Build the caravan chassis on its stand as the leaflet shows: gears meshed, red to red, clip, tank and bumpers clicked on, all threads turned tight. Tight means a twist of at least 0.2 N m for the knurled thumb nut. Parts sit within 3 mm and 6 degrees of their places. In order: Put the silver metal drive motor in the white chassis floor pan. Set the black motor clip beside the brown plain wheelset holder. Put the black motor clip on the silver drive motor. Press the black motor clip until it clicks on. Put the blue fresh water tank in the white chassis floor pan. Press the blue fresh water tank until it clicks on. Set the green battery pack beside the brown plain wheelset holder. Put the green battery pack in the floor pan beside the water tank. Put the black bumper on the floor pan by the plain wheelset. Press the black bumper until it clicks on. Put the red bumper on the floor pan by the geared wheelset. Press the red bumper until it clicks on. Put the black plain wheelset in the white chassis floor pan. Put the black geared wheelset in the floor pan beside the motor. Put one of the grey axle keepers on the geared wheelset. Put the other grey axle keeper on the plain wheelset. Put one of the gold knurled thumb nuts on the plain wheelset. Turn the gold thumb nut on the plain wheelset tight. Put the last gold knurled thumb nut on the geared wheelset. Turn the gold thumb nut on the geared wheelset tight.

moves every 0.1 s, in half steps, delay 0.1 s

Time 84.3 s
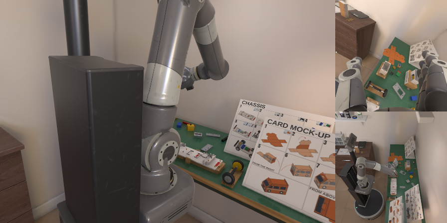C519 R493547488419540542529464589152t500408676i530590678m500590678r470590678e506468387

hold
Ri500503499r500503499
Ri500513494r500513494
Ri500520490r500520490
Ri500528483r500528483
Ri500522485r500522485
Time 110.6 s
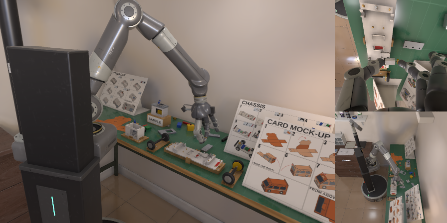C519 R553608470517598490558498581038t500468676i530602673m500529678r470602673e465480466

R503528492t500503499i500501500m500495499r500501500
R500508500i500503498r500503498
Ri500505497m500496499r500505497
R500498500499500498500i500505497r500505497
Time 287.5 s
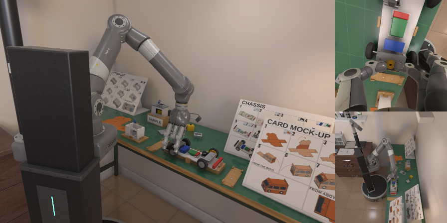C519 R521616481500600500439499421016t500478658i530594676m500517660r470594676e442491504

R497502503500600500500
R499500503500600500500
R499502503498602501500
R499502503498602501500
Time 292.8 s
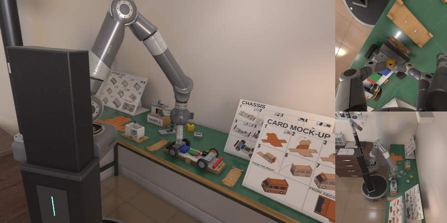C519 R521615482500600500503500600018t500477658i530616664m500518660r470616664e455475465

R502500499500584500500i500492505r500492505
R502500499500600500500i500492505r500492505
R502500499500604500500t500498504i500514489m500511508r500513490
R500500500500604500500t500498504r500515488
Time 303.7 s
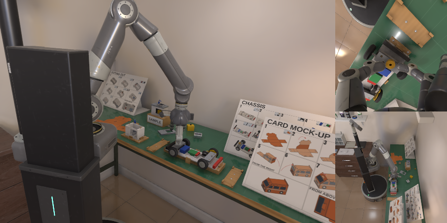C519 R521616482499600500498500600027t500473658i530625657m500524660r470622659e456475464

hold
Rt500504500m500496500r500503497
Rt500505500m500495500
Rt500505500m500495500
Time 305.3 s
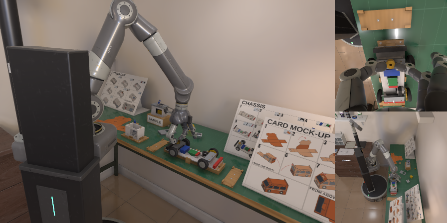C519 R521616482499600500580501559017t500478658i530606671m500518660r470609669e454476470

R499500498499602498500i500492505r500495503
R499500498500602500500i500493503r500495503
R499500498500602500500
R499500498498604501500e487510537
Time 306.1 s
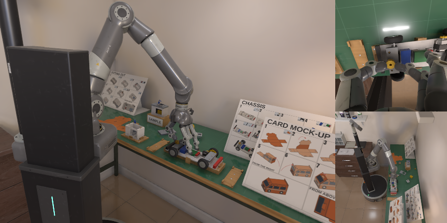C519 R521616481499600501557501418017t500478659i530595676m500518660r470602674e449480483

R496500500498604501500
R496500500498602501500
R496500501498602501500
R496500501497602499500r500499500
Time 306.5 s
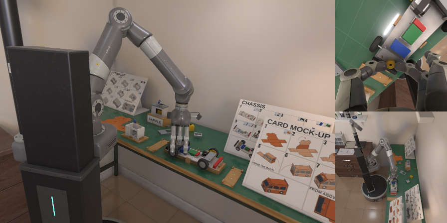C519 R521616481499600500480500402017t500478658i530595676m500518661r470600674e446485494

R496500501499604498500t500514492
R496500501500604500500r500498500
R497500503498602501500r500497501
R497502503498602501500r500496502
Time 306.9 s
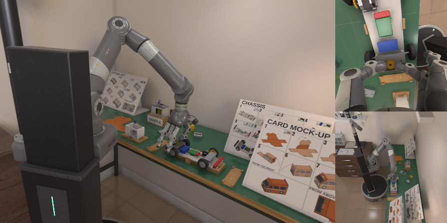C519 R520616481500600500415500447017t500478659i530595676m500518661r470597675e442494508

R497500503500602500500
R497502503500602500500
R499502503499602503500m500477486
R499500503499596503500
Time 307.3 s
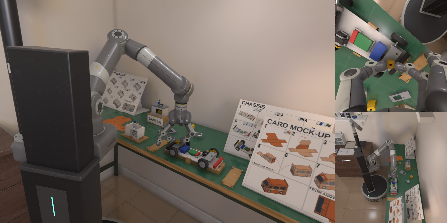C519 R520616482500600500403500524017t500477659i530595676m500518661r470595677e439508521

R499500503500558500500
R498500501500518500500
hold
Rt500514492m500479486
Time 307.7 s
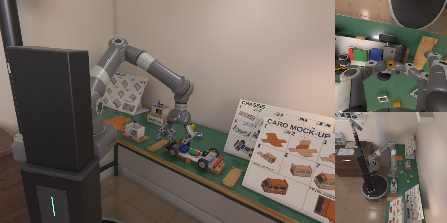C519 R520616482500600500413500548017t500477659i530595676m500518661r470595677e438513524

Rt500510494m500483490
R500502500t500504498m500494497
R500502500500492500500t500499500m500501500
R500502500500454500500t500498500m500502500
R500502500501414502500t500496500m500504500
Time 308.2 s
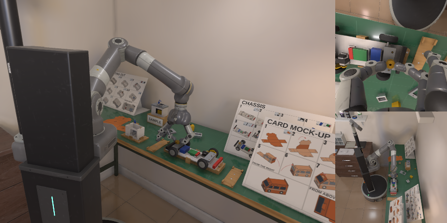C519 R520616482500600500406500535018t500476659i530595676m500518661r470595677e438510523

R499500498501398502500t500495500m500505500e513432446
R499500498500396500500i500515492m500505500r500515492
R499500498499398498500t500499499i500520489r500520488
R502500499502398499500i500520488r500521487
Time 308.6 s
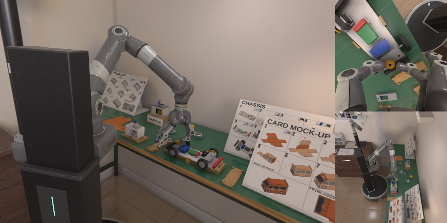C519 R520617482500600500410499457028t500472658i530607670m500524661r470606671e441497511

R502498499502396499500i500515489r500516489
R501498497500396500500t500501500i500510491m500500499r500511492
R500498500500398500500i500507494r500506494
R503500501500398500500r500503497
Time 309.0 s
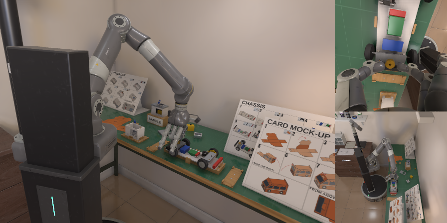C519 R520617482499600500469500405028t500473658i530622659m500524660r470622659e445486497

R502500499500398500500i500503498r500503497
R500498500502398499500r500503497
R500498500502398499500
R502500499500398500500r500503497
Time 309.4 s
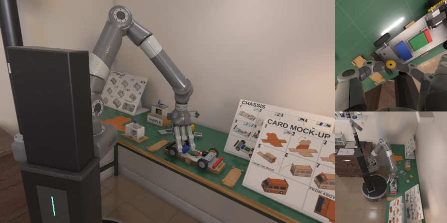C519 R521616482500600500547500412027t500473658i530625657m500524660r470620661e448480485

R501500502500398500500r500503497
R501500502501398502500r500503497
R500498500501398502500
R500500500500398500500r500503497
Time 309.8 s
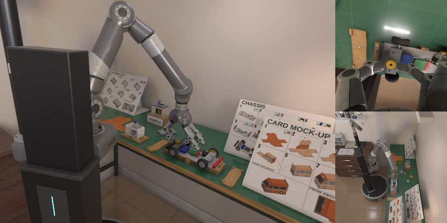C519 R521617482499600500596501473027t500473658i530625657m500524660r470618663e452478477

R498500501502398499500r500503497
R498500501500398500500r500503497
R500500500500396500500r500504496
R501500502501398502500
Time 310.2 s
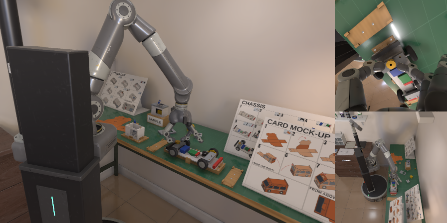C519 R521617482500600500586500551027t500473658i530625657m500524660r470615665e453476471

R500500500501398502500r500506495
R498500501500398500500
R498498501502398499500
R498498501502404499500r500505496
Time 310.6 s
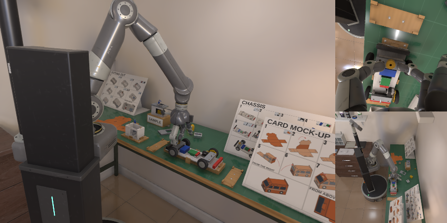C519 R521616482500600500524500597027t500473658i530625657m500524660r470618663e455475465

R499500498500442500500r500505496
R500500500498482501500r500505496
R501500502500498500500r500504496
Rr500503497
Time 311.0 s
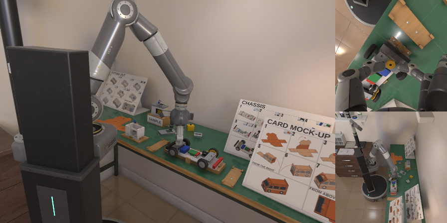C519 R521616482500600500497500600027t500473658i530625657m500524660r470622659e456475464

hold
Rt500504500m500496500
Rt500505500m500495500
hold
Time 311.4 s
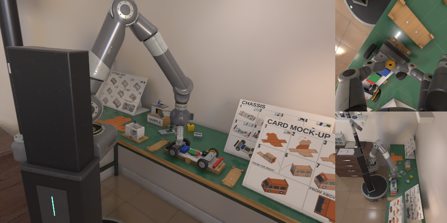C519 R521616482500600500497500600022t500476658i530625657m500521660r470624657e456475464

Rt500504500m500495500
Rt500498500m500495500
Rt500500499m500498499
Rt500505497i500497502m500491495r500496504
Rt500511494i500494505m500483490r500493506
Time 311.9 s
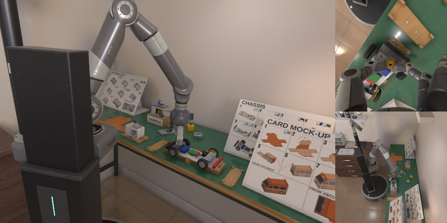C519 R521616482500600500498500600017t500477658i530625657m500517660r470624657e456475464

R500500500500508500500t500515492i500493506m500477486r500493506
R500500500500544500500i500492506r500492506
R500500500500584500500t500517491i500492506m500475485r500492506
R502500499500600500500i500492506r500492506
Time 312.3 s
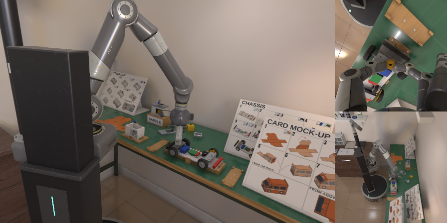C519 R521616482500600500521500598016t500478658i530616664m500517660r470616664e455475466

R501500497500604500500i500492505r500492505
R499502498500604500500t500516491i500492505r500492505
R499502498500604500500i500492505m500475485r500493504
R499502498498602501500t500515492i500492505m500476486r500492504
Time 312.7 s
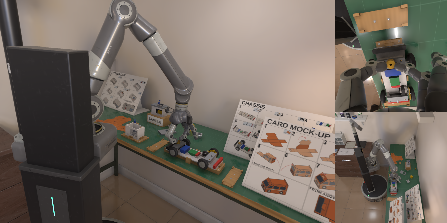C519 R521616482500600500585500552016t500478658i530606671m500518660r470606671e454476470

R499502498498602501500i500493504m500477486
R499502498500604500500t500514492i500496502r500494503
R499502498500604500500r500494502
R497502499498602501500i500498500m500478487r500495502e487510539
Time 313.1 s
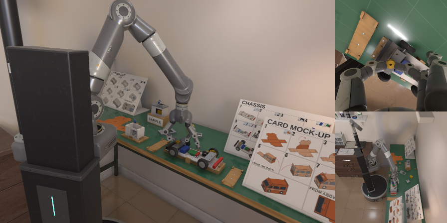C519 R521616482499600500597501474016t500478658i530599675m500518660r470598675e452478477

R497502499497602499500
R497502499499602498500i500497501
R497502499500602500500
R497502499498602501500
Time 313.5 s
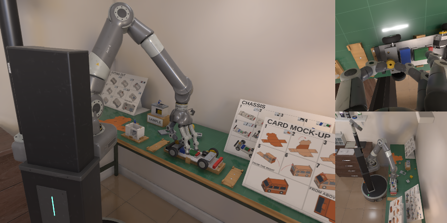C519 R521616482500600500549500413016t500478658i530596675m500518660r470594676e449480485

R496502500498604501500
R496502500500604500500
R496502501498602501500
R496502501498602501500t500513492i500499500
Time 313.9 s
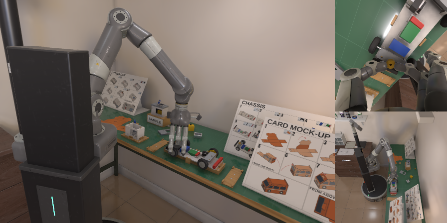C519 R521616481500600501471500404016t500478658i530595676m500518661r470594676e445486497

R496502501498604501500m500479487
R496502501500602500500
R496502501498602501500
R497500503498604501500
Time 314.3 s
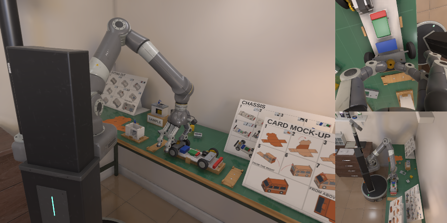C519 R520616481500600500411500454016t500478658i530594676m500517661r470594676e441496510

R499500503498604501500
R499500503500602500500
R499500503500594500500
R498500501500558500500
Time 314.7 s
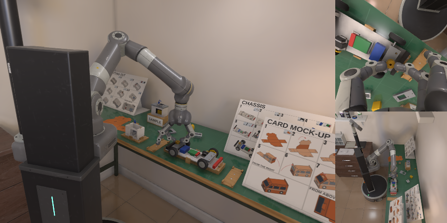C519 R520616482500600500405500532016t500478658i530594676m500517661r470594676e438511523

hold
hold
hold
R500502500t500507497m500489495
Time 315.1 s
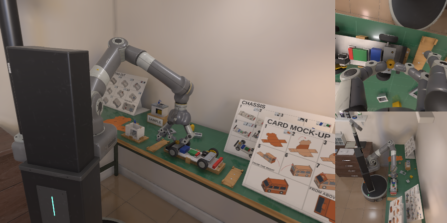C519 R520616482500600500412500547016t500478658i530594676m500517661r470594676e438513524

R501502502501492502500t500500501m500499500
R500502500501454502500t500498500m500501500
R500502500500412500500t500497500m500503500
R499502498500394500500t500495499m500505500e511430444
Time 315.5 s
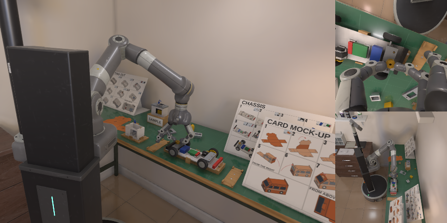C519 R520617482499600500401499514019t500477659i530594676m500518661r470594676e439506520

R499500498500394500500t500494500i500509496m500507500r500509496
R501498497502394499500i500516491r500519490
R499498498502394499500t500499500i500517491m500503500r500520489
R499500498500396500500t500501500i500516490r500516489
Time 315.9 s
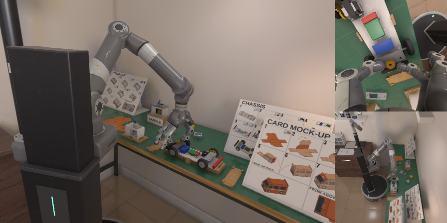C519 R520617482499600500423500436030t500472658i530608669m500525661r470611668e443492506

R502500499500396500500i500513491m500499500r500511491
R503498501500396500500t500502500i500511491r500505496
R502498499500396500500r500506495
R500500500502396499500
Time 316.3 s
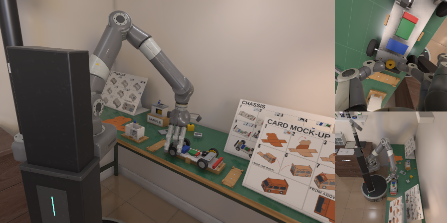C519 R521617481500600499494499400027t500473658i530622659m500524661r470619662e446484493

R501500502503394501500i500502498r500505496
R500498500500394500500r500505496
R501498502500396500500r500505496
R501500502500396500500
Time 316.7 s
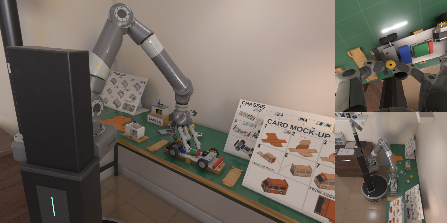C519 R521617482500600500569500428027t500474658i530624657m500524661r470623658e450479482

R502500499501396502500
R500500500501396502500
R498500501502396499500
R498500501502396499500
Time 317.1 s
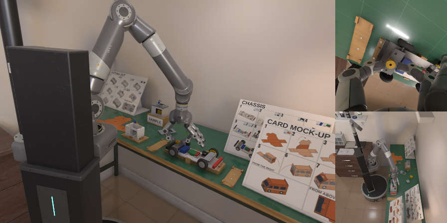C519 R521617482500600500600500502027t500474658i530624657m500524661r470625657e453477474

R500500500500396500500
R501498502501396502500
R501498502501396502500
R500500500500396500500
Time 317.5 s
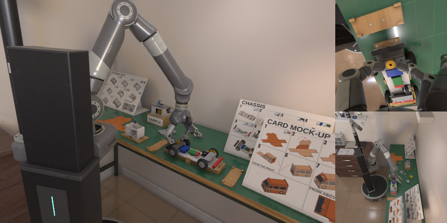C519 R521617482499600500567501574027t500474658i530624657m500524661r470625657e455476468

R498500501500396500500
R498500501502396499500
R498500501503394501500
R497500499500394500500
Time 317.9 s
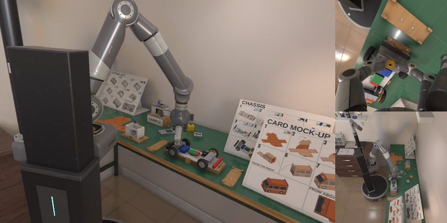C519 R521617482499600500491500600027t500474658i530624657m500524661r470625657e457475463

R500500500500402500500
R500500500500440500500
hold
hold
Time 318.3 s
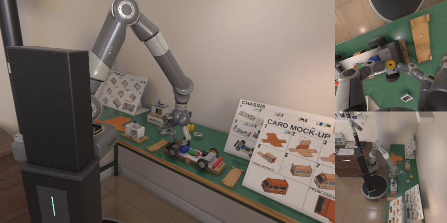C519 R521617482500600500446500584027t500474658i530624657m500524661r470625657e457475461

hold
Rt500505500m500494500
hold
Rm500494500
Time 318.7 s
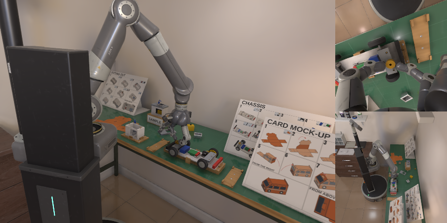C519 R521617482500600500447500585020t500477658i530624657m500520661r470625657e457475461

Rt500500499m500494499
Rt500499499m500498499
Rt500505497i500498502m500491495r500497502
Rt500511494i500495504m500483490r500494505
Rt500516491i500493506m500476484r500493506
